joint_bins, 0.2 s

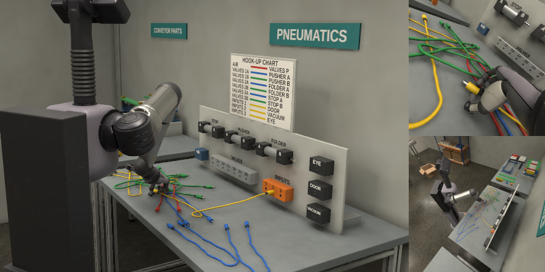R joints 110 -11 28 103 35 51 -7, 490 68 851, 20 26 -94, 96 -25 14, 14, tips 14 20 90, 14 58 92, 5 36 62, -8 34 55. Torso joints 825. Base. Camera -932 -947 1488, 85 48 -23, 50 -87 1

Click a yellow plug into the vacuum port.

128 128 128 129 128 129 129 29 128 128 128 129 126 128 128 128 128 128 128 128 128 128 128 128
